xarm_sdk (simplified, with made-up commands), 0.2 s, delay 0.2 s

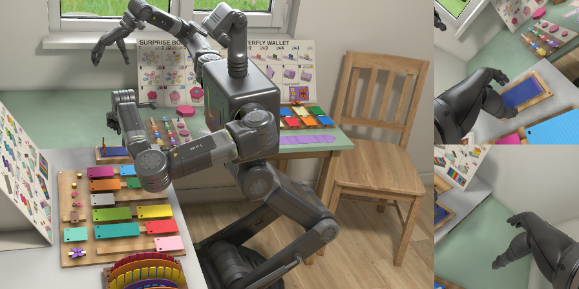R 368 -430 255, 0 0 -100, 100 0 0, 96, tips 15 -12 123, 21 106 124, 4 106 125, -13 107 122, -28 104 102. L 373 -174 82, 0 -2 -100, 7 100 -2, 67, tips 15 -6 125, 24 -88 126, 6 -87 126, -10 -40 66, -22 -39 60. Base. Camera 711 1493 1060, -33 -80 -50, -94 33 10
right.set_servo_cartesian([368.2, -430.3, 254.7, -179.9, -0.2, 90.0])
right.set_gripper_position(850)
right.move_thumb(15.0, -12.0, 123.1)
right.move_index(21.1, 105.6, 124.2)
right.move_middle(4.0, 106.3, 125.3)
right.move_ring(-12.5, 106.7, 121.6)
right.move_little(-28.1, 104.4, 102.2)
left.set_servo_cartesian([372.7, -173.8, 81.6, -179.1, 0.2, 176.1])
left.set_gripper_position(591)
left.move_thumb(14.9, -5.9, 124.6)
left.move_index(24.0, -87.9, 125.8)
left.move_middle(6.0, -87.4, 125.7)
left.move_ring(-9.8, -40.2, 65.7)
left.move_little(-21.7, -38.8, 59.6)
base.move(0.0, 0.0, 0.0)

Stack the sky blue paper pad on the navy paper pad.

right.set_servo_cartesian([367.9, -429.1, 254.9, -179.8, -0.1, 89.9])
left.set_servo_cartesian([343.8, -94.2, 65.5, -179.1, 0.0, 176.1])
left.set_gripper_position(542)
left.move_thumb(15.0, -8.4, 124.7)
left.move_index(23.6, -85.6, 125.8)
left.move_middle(6.0, -85.4, 125.1)
left.move_ring(-9.8, -40.3, 65.6)
left.move_little(-21.5, -38.8, 59.6)
base.move(-0.1, 0.1, 0.0)
